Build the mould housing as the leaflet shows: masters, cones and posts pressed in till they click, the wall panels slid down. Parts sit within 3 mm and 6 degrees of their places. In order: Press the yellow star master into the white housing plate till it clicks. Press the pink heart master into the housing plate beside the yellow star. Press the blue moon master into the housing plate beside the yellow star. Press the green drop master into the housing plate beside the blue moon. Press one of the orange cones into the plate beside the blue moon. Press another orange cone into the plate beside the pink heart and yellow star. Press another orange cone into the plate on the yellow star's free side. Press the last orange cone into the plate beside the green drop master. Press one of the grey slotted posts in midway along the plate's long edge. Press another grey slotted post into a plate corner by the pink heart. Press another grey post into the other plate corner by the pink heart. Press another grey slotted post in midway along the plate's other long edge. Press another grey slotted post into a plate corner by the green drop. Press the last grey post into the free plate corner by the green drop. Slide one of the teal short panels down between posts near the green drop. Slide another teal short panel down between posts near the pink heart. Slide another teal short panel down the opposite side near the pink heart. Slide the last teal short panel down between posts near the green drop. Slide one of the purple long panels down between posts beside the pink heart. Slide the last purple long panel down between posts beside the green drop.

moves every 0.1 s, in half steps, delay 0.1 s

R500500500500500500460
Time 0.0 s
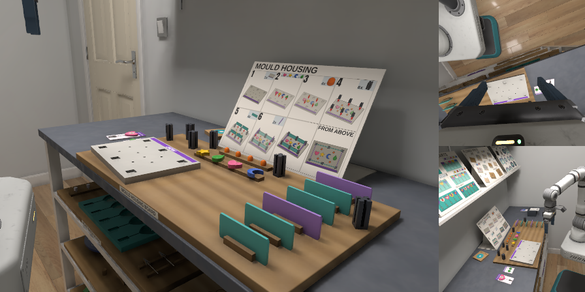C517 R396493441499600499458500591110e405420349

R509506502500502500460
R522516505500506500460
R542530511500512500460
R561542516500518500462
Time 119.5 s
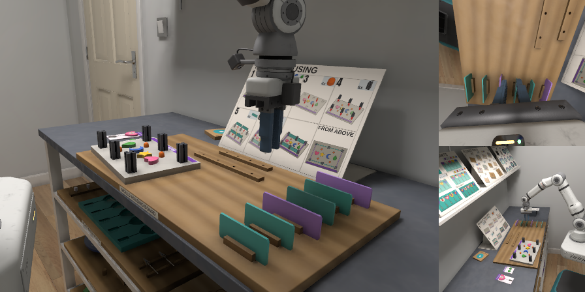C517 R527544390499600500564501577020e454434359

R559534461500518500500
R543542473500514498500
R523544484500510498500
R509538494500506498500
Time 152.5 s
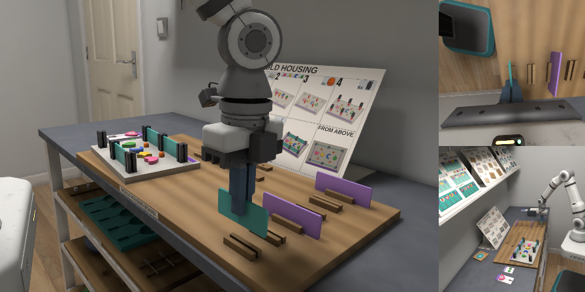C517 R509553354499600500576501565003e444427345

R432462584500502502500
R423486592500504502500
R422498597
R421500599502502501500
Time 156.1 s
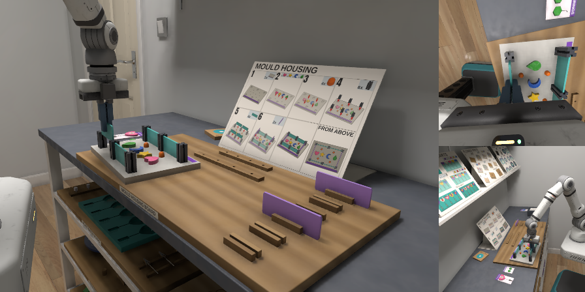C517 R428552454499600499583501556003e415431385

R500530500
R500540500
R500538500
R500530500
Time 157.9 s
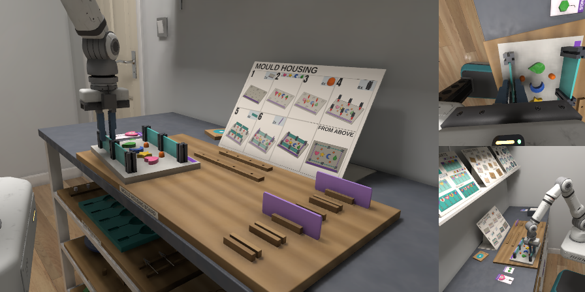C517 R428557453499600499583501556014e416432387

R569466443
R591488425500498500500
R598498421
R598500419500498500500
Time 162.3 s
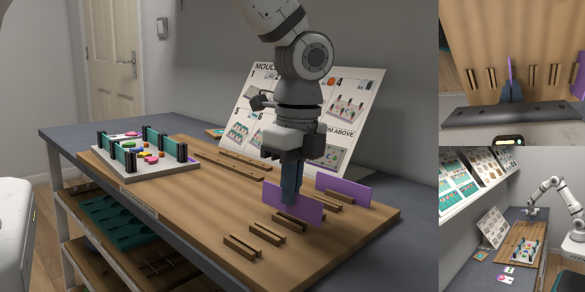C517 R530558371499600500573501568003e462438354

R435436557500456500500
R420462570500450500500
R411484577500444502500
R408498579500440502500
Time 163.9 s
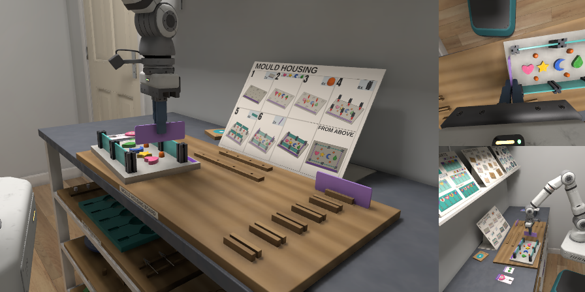C517 R467546427499600499446500584003e426426368

R495514505500498500500
R500508500
hold
R500500500
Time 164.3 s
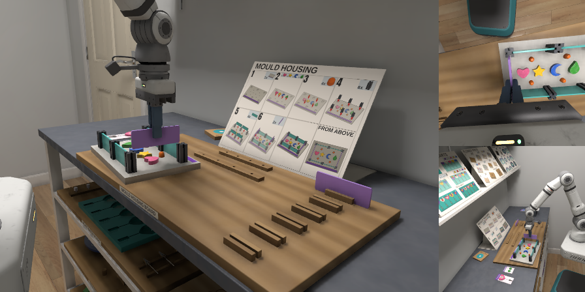C517 R465549429499600499444500583003e427427371

hold
hold
R500504500
R500508500
R500510500
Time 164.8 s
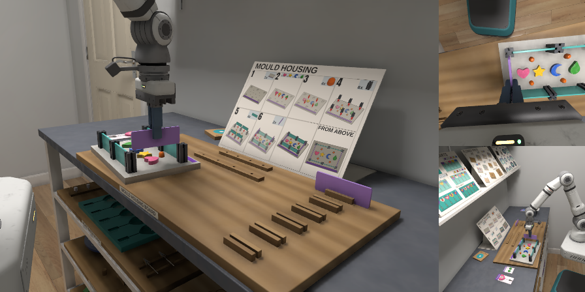C517 R465550429499600499444500583003e427427371

R500508500
R500508500
R500510500
hold
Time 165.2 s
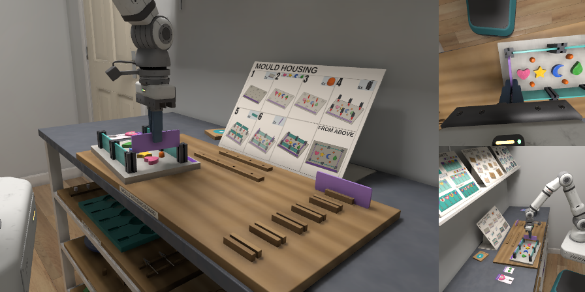C517 R465552429499600499444500583003e428428372

hold
hold
R500514500
R500530500
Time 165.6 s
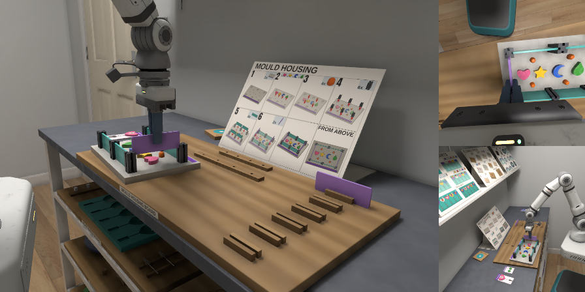C517 R465552429499600500444500583003e428428373

R500540500
R500540500
R500530500
R500518500
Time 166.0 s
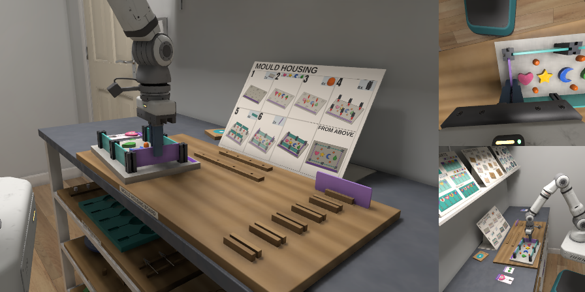C517 R465561429499600499444500583003e431431377

hold
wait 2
R500500500500500500500
hold
hold
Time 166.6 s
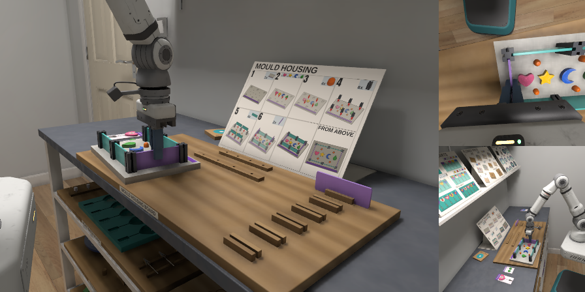C517 R465562429500600500444500583003e432431378

hold
R500500500500500500511
hold
hold
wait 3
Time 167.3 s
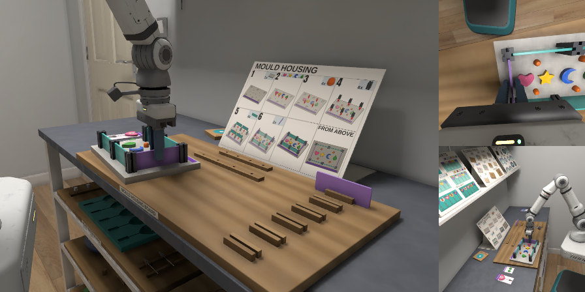C517 R465562429500600500444500583014e432431378

R500494500
R500478500
R503460497
R511440495500504500500
R534438488500512500506
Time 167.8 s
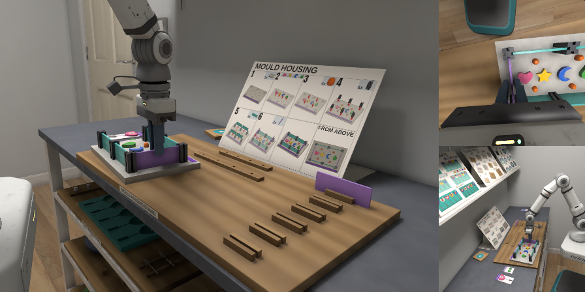C517 R465557429500600500444500583014e430429375

R574458476500524500500
R605482467500536500500
R619496464498544500500
R619498464498550500500
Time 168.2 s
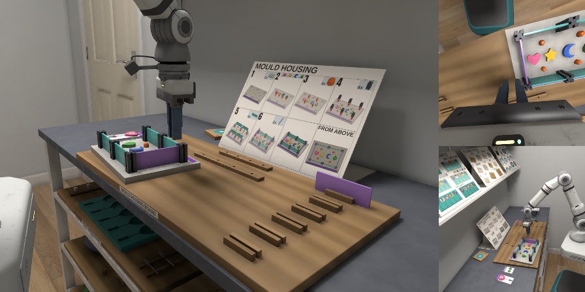C517 R479548424499600500458500591014e433428370

R619500464500554500500
R618502462500556498500
R618500462500556498500
R619500464500558498500
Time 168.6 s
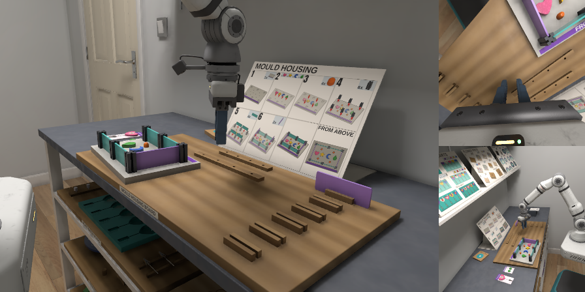C517 R505548416499600500496500600020e446433370

R619500464500558498500
R619500464500556498500
R619500464500554498500
R615502464500552498500
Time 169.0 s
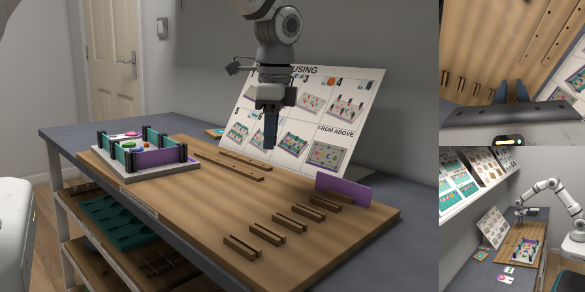C517 R530548408499600500538500593020e460441369

R605504467500544500500
R593508470500536500500
R578516475500530498500
R559526482500522498500
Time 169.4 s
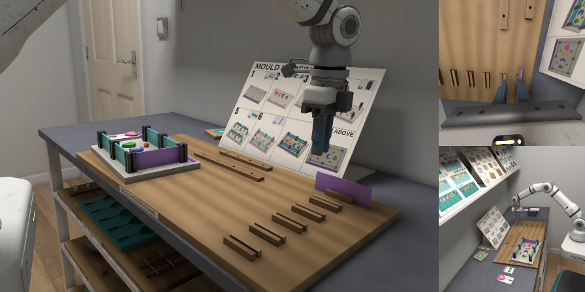C517 R553549401498600500566501575020e474452368

R538532489500516498500
R519534495500510498500
R508526498
R502516500
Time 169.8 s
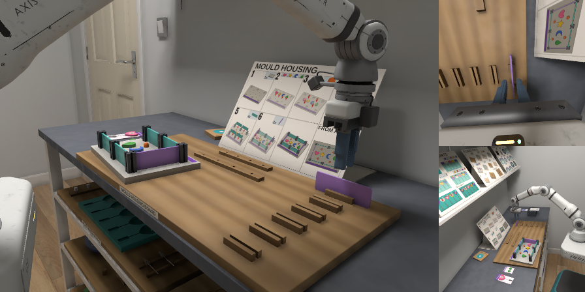C517 R562555398499600500575501566020e482460368

R500506498500500500500
hold
hold
R499512502500500500496
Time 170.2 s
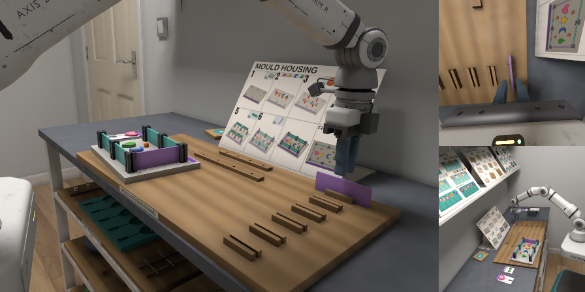C517 R563558398499600500576501565020e482461368

R499524502
R498530500
R500530500
R500524500
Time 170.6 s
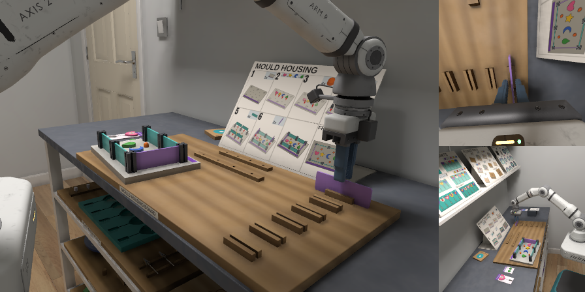C517 R562562398499600500576501565016e483463368

R500518500
R500510500
R500504500500500500484
hold
